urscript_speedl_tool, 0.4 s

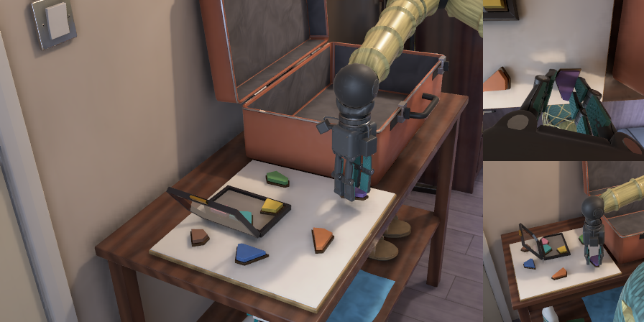R 193 681 1095, -1 100 0, 79 0 61, 35. Camera 748, -3 48 87, 100 7 0

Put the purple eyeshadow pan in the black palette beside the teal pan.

speedl(in_tool([0.075, -0.189, -0.024, 0.00, -0.01, 1.22]), a=5)
rq_move(186)
